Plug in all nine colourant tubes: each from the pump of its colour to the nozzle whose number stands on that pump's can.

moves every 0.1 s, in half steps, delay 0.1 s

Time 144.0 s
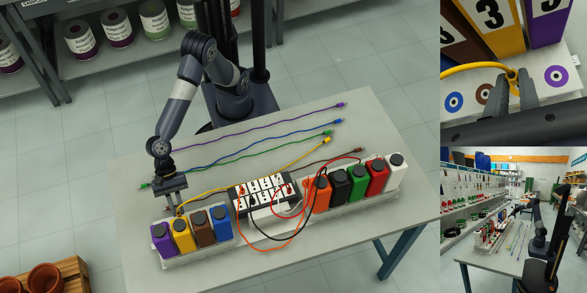C557 R431832399519571432404500473015e456752504

hold
R502510501498500499500
R502522501
R500530500
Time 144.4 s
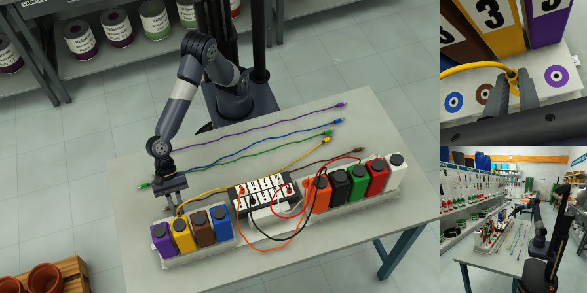C557 R432833399519570432404500473015e456752504

R502530501
R502528501
R501526503
R503530504
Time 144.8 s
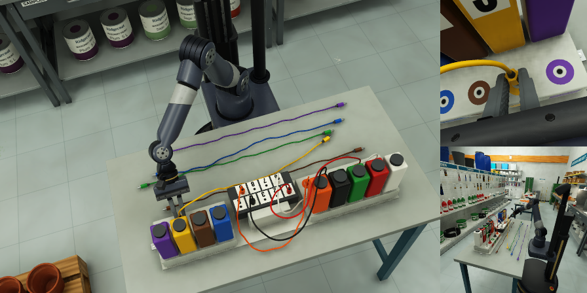C557 R432840398519570431404500473015e454754501

R502540505
R503542506
R503552506504500500500
R503546506
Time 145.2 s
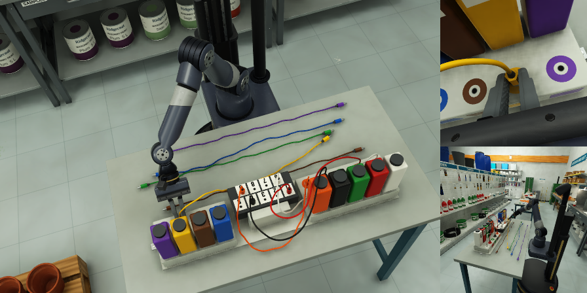C557 R432843398519568429404499473015e453755500

hold
R503534504
R503522504
R504510502
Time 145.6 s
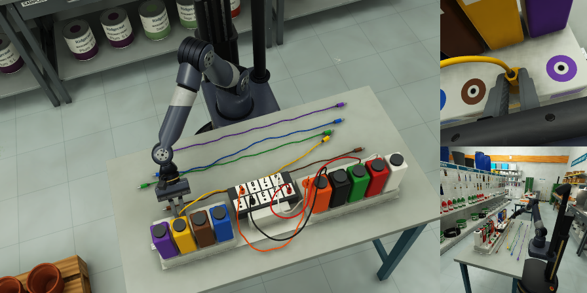C557 R432843398519567428404499474015e453755500

R502500501
R502498501
hold
hold
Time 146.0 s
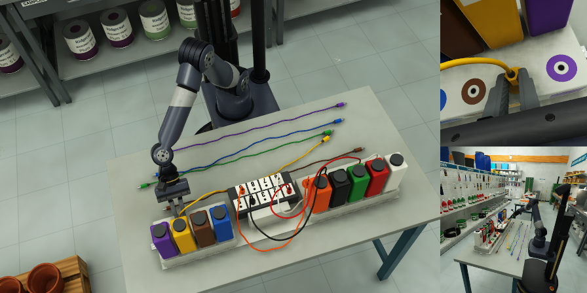C557 R432843398519569430404500474015e454755500

R501498503502500501510
R501498503502500501509
hold
hold
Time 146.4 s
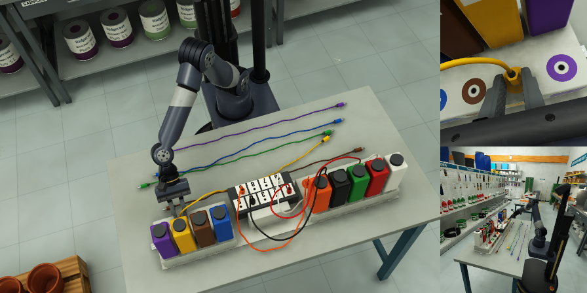C557 R432843399519570431404500474024e454754500

R500496504
R497488510
R494476524501500498500
R490464540504502497500
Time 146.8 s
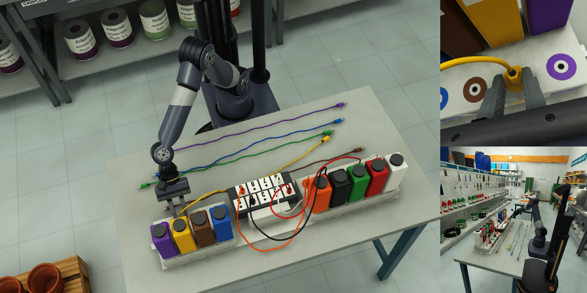C557 R431841400519570431404500473024e454753502

R485452558509506496500
R483444573517512493500
R496446580525516491500
R520460577532518488500
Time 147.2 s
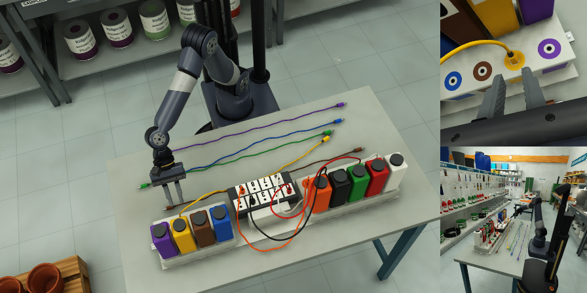C557 R429832411518574435402505478024e458748512

R552478571534522487500
R585496562536522488500
R607508554537522486500
R616514551535522485500
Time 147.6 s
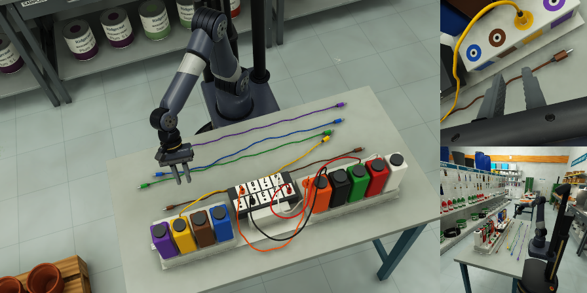C557 R439827427517586452401517496024e466744523

R617514552535520485500
R617512552535520485500
R618512550535522485500
R618512550535522485500
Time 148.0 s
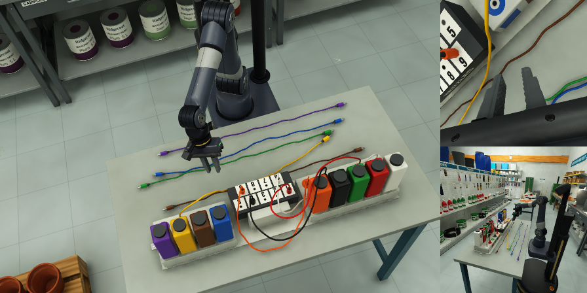C557 R464830438520594473405525518024e473742528

R618510548535520485500
R619510549535520485500
R621512549535522485500
R620510551535522485500
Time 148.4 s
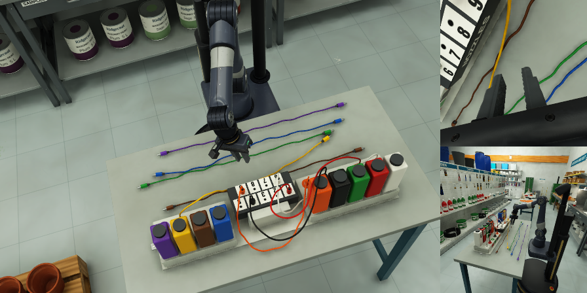C557 R489832449527596495412526540024e476742529

R621510549535520485500
R621510549534520484500
R621508549535522482500
R619506549536522483500
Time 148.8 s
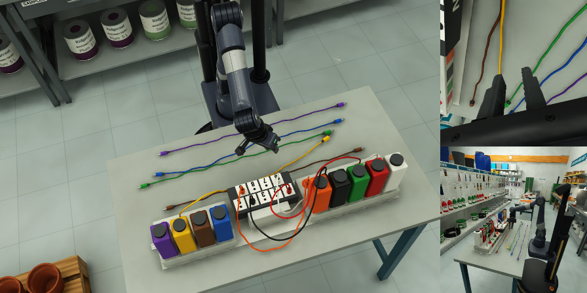C557 R518835461538591516425521562024e481743524

R617508545535522485500
R615512544534522484500
R601522541531520485500
R581536535530520487500
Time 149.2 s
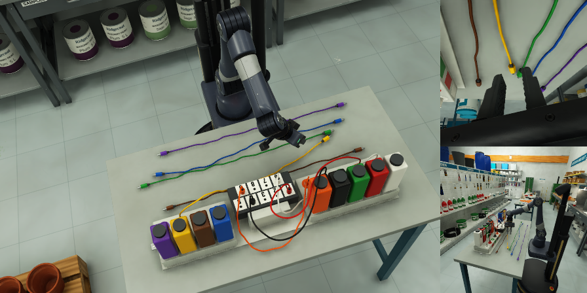C557 R540836470549582530436511576024e485744519

R555540525525516488500
R531534514516510491500
R513522505508506493500
R504510502
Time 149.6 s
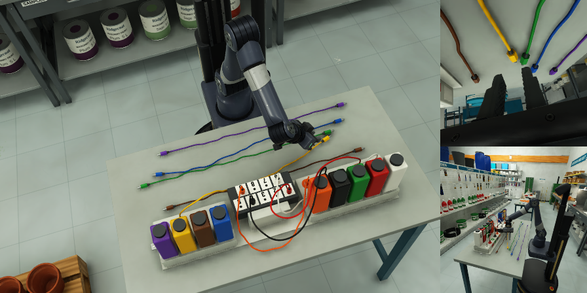C557 R553845476559571538446501584024e491748510

hold
hold
R508510507500500500500
R520520513
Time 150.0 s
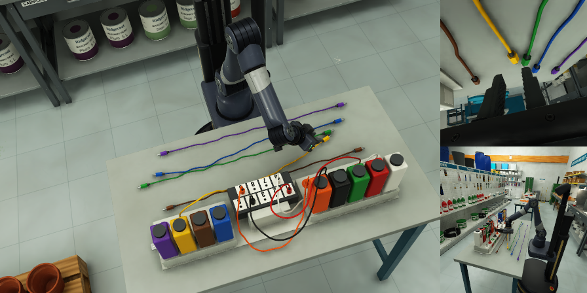C557 R553846476560571538446501584024e491748510

R531532519500498500500
R537542524500496500500
R532540522
R521534516500498500500
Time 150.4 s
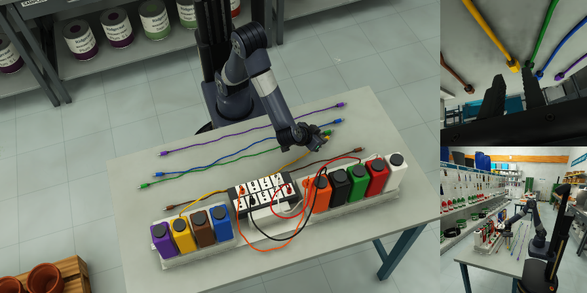C557 R561854481559571539445500583024e497751506

R510522510
R508514507
R503506504
hold
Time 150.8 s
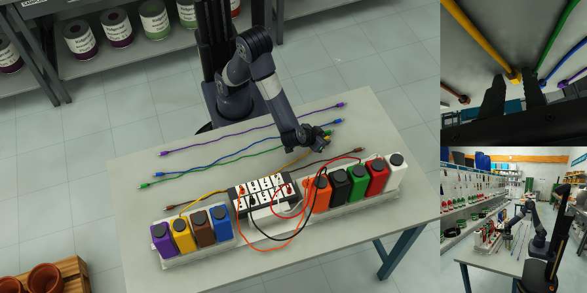C557 R563858482559571539444500583024e500752505

hold
hold
R498498499500500500476
hold
R499500502
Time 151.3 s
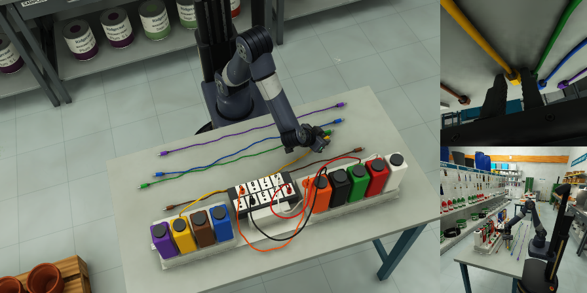C557 R563858482559571539444500583017e500752505

R499500502
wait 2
R497490501
R495476497
R489452492496498500500
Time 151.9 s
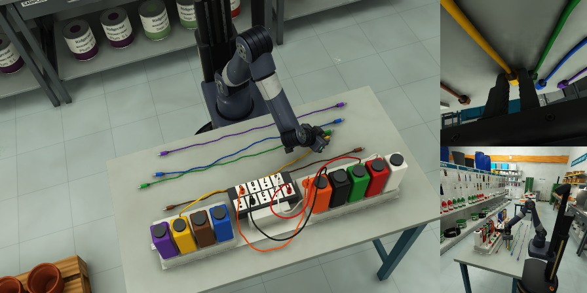C557 R563857482559571539444500583015e499752505

R484432487489494503500
R479416480480490507500
R475404471471484512500
R472400464463480514500
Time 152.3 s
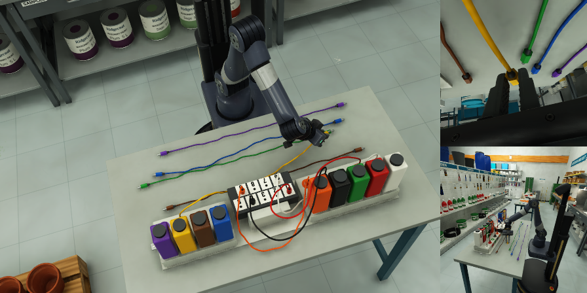C557 R559841478554577534440507580015e491746517

R471394461456476517500
R470394459454476518500
R470396459455476516500
R469394456455476516500
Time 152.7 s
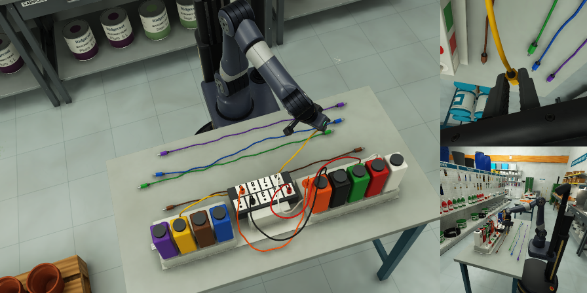C557 R553818470539591514425522563015e485742530

R469394456455476516500
R468394453455476516500
R467396448455476516500
R463404439455476516500
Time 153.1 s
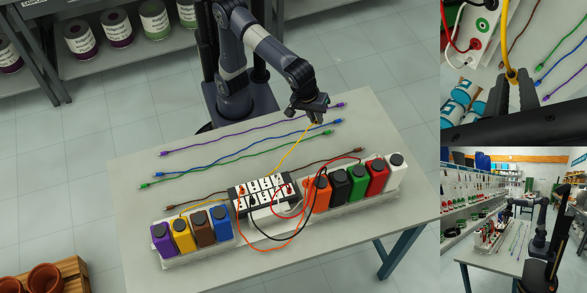C557 R547798461528596491414529542015e482742534

R460408431454476518500
R458410427454476518500
R457412424455476516500
R455414423455478516500
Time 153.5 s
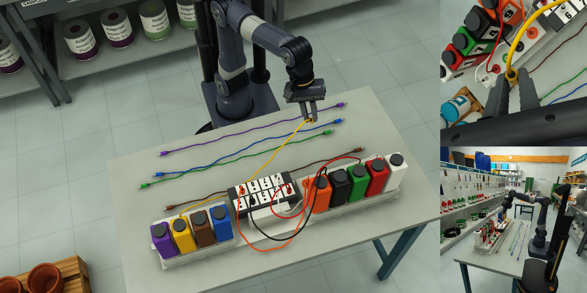C557 R539777446520591463405527515015e480742536

R456410422453478516500
R458410423455476516500
R458412423455476516500
R458426423457480516500
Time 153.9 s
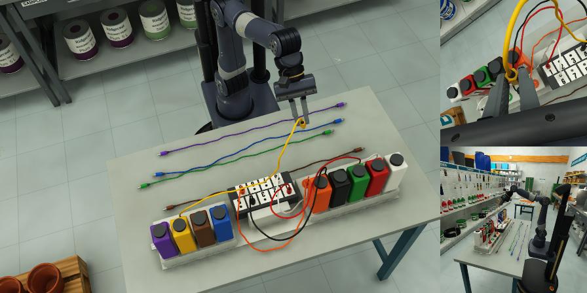C557 R528755428519574435402514487015e480742535

R460446422464484512500
R467486418475488509500
R469522415484492505500
R471552411
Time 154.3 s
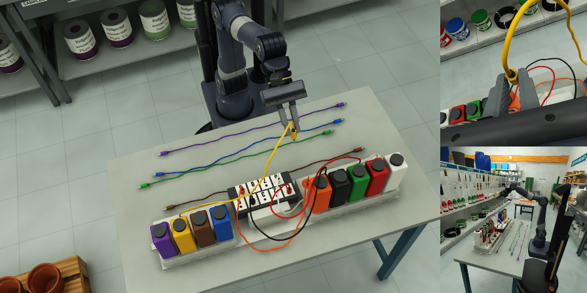C557 R521748410522559422403501474015e481742528

R472568417500500500500
R474584429506500501500
R474592447512500504500
R473606470519500506500
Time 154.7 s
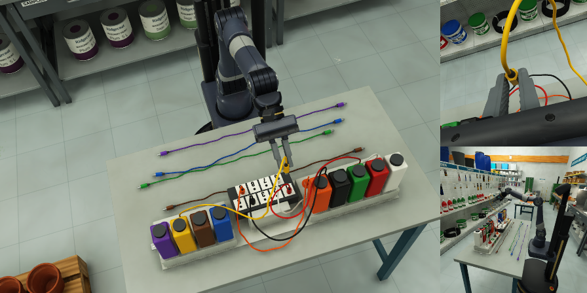C557 R515764393522560423404500473015e482745516

R475612491526500507500
R474608511526500507500
R471598528520500504500
R471578555
